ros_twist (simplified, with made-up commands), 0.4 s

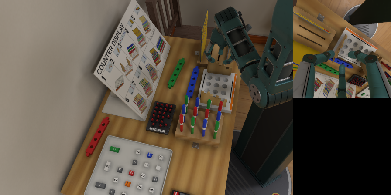R -13 -281 127, 4 3 -100, 70 71 5, 42, tips 0 -32 152, 24 14 152, -24 14 152. Base. Camera 517 260 936, -20 -54 -82, -87 48 -11

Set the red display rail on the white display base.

twist: {linear: {x: 0.195, y: 0.001, z: 0.063}, angular: {x: -0.01, y: 0.01, z: 0.16}}
gripper: {position: 0.047}
thumb: {thumb_x: 0.000, thumb_y: 0.007, thumb_z: 0.001}
index: {index_x: 0.004, index_y: 0.001, index_z: 0.000}
middle: {middle_x: 0.000, middle_y: 0.000, middle_z: 0.000}
cmd_vel: {linear: {x: 0.000, y: 0.000}, angular: {z: 0.000}}
